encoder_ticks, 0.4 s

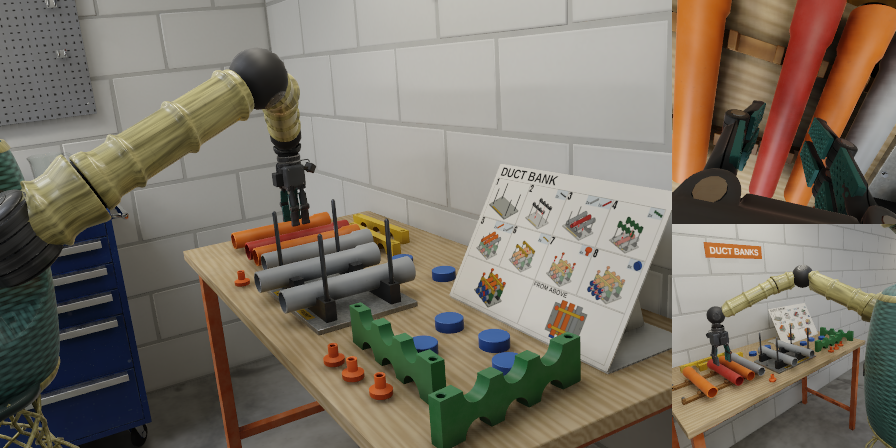R joints 117 19 50 78 123 68 68, 876 -66 105, 0 0 -100, -41 -91 0, 53. Torso joints 565. Base. Camera -337 -1294 526, 72 64 -25, 64 -76 -10
3374,2259,2617,2940,3451,2821,2827,53,565,0,0,2048

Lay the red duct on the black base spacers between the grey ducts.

3366,2260,2614,2941,3446,2814,2827,53,565,0,0,2048
